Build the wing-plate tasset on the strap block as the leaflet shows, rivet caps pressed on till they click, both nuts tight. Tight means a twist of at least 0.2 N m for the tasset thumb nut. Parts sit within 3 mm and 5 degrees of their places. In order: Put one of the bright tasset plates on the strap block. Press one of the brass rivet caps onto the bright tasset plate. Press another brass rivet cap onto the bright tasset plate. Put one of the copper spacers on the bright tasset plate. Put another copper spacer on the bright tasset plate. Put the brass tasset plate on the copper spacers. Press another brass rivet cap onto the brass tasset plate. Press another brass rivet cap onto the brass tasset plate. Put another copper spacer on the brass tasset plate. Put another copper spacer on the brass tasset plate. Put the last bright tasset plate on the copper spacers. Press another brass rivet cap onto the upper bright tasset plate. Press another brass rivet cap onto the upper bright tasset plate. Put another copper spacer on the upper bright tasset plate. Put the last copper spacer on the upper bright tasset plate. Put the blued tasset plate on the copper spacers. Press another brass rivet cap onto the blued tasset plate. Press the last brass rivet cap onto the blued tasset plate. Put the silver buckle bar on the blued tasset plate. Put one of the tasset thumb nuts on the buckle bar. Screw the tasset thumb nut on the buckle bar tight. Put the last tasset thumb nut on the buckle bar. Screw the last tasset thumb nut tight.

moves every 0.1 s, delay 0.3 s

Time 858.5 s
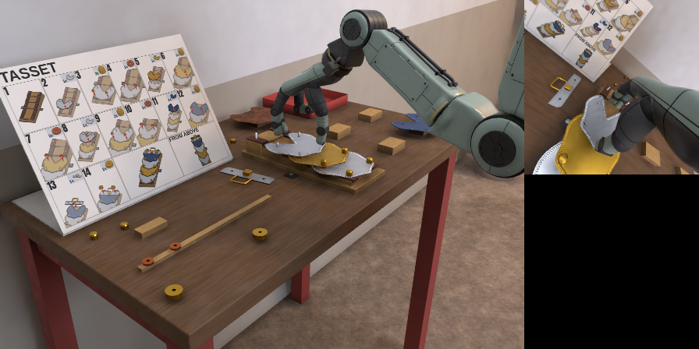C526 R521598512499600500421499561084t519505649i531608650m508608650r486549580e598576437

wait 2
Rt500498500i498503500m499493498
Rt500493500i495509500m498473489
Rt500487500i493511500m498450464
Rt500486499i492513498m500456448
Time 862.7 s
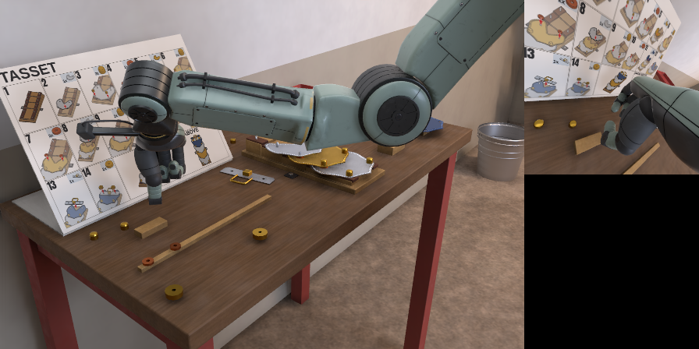C526 R451608451500600500493500600012t522534629i524578630m508552590r487549579e541553424

R489501490499502501500
R493500494
R496499497500501500500
hold
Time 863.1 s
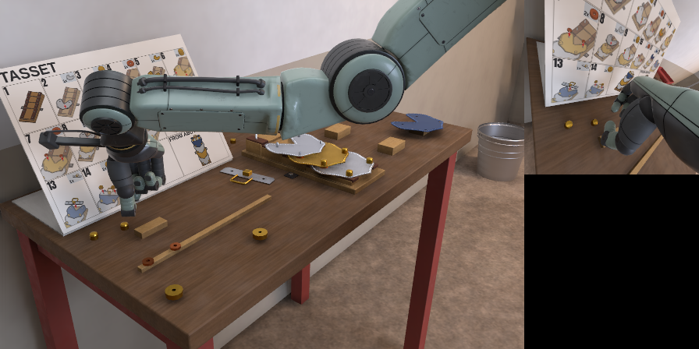C526 R444609445501600500500500600012t522534629i524578630m508552590r487549579e534546421

R499500499
R500500500
hold
hold
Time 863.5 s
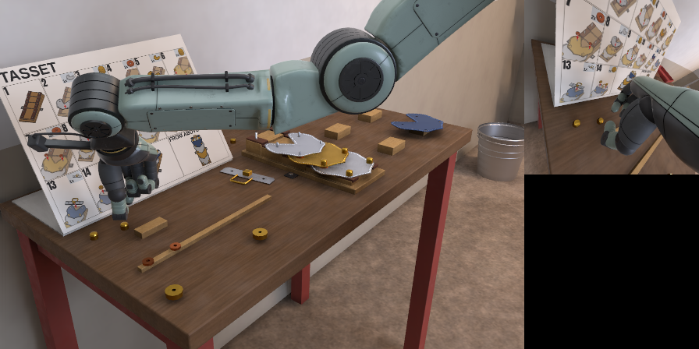C526 R442609443500600500501500600012t522534629i524578630m508552590r487549579e531543420

hold
R498505500
R496511500
R496516500
R498518500t500502500i500499500
